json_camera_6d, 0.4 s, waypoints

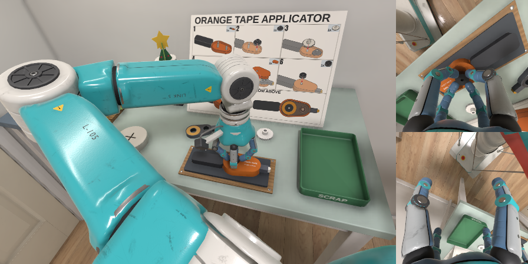R 359 128 260, 12 72 68, -81 -32 49, 126, tips 0 -73 123, 72 0 123, 0 72 123, -72 0 123. L 89 61 530, 11 72 68, -98 -4 20, 21, tips 0 17 122, 17 0 122, 0 -17 122, -17 0 122. Camera 465, -12 -72 -68
{"right": {"position": [0.359, 0.128, 0.260], "rotation": [-0.573, 0.610, -0.547, -0.811, -0.325, 0.487], "gripper": 0.126, "thumb": [0.000, -0.073, 0.123], "index": [0.072, 0.000, 0.123], "middle": [0.000, 0.072, 0.123], "ring": [-0.072, 0.000, 0.123]}, "left": {"position": [0.089, 0.061, 0.530], "rotation": [-0.170, 0.691, -0.703, -0.979, -0.035, 0.202], "gripper": 0.021, "thumb": [0.000, 0.017, 0.122], "index": [0.017, 0.000, 0.122], "middle": [0.000, -0.017, 0.122], "ring": [-0.017, 0.000, 0.122]}}

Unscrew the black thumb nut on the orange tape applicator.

{"right": {"position": [0.359, 0.128, 0.260], "rotation": [-0.573, 0.611, -0.547, -0.811, -0.325, 0.487], "gripper": 0.126, "thumb": [0.000, -0.073, 0.123], "index": [0.072, 0.000, 0.123], "middle": [0.000, 0.072, 0.123], "ring": [-0.072, 0.000, 0.123]}, "left": {"position": [0.089, 0.061, 0.531], "rotation": [-0.291, 0.682, -0.671, -0.950, -0.122, 0.288], "gripper": 0.026, "thumb": [0.000, 0.020, 0.122], "index": [0.020, 0.000, 0.122], "middle": [0.000, -0.020, 0.122], "ring": [-0.021, 0.000, 0.122]}}
